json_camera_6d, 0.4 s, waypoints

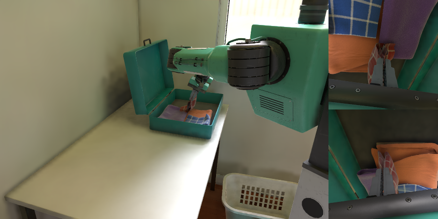R 204 -111 1590, -39 84 37, 86 47 -16, 3. L 164 -68 1489, -32 76 56, -89 -45 10, 3. Base. Camera 1443, 1 -92 -40
{"right": {"position": [0.204, -0.111, 1.590], "rotation": [0.316, -0.258, 0.913, 0.865, 0.475, -0.165], "gripper": 0.003}, "left": {"position": [0.164, -0.068, 1.489], "rotation": [-0.325, 0.464, -0.824, -0.888, -0.449, 0.097], "gripper": 0.003}, "base": [0.000, 0.000, 0.000]}

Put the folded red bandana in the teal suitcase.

{"right": {"position": [0.260, -0.068, 1.588], "rotation": [0.318, -0.258, 0.912, 0.815, 0.566, -0.124], "gripper": 0.004}, "left": {"position": [0.221, -0.024, 1.485], "rotation": [-0.328, 0.461, -0.824, -0.846, -0.532, 0.039], "gripper": 0.005}, "base": [0.000, 0.000, 0.000]}
